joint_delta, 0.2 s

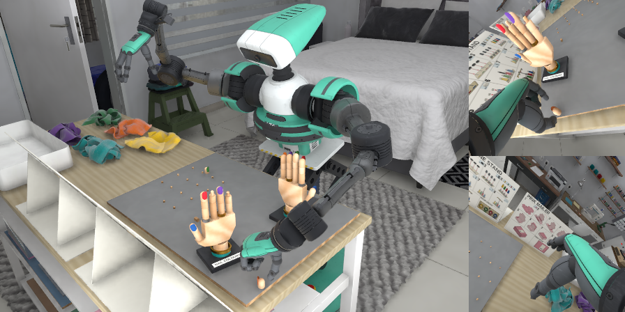R joints 119 63 -50 104 -95 112 -144, 461 -302 1193, 0 -1 -100, 100 0 0, 96, tips 15 -12 123, 21 106 124, 4 106 125, -13 107 122, -28 104 102. L joints 108 54 -104 52 140 -77 -85, 613 371 861, 2 -7 -100, -27 96 -7, 24, tips 15 -19 124, 15 -74 126, 6 -43 74, -10 -40 66, -21 -39 60. Torso joints 162. Base. Camera 1127 875 1512, -60 -67 -44, -72 69 -6

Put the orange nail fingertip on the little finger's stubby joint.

L489503501507495511496492t500495500i500506500m500500500r500500499l500500499
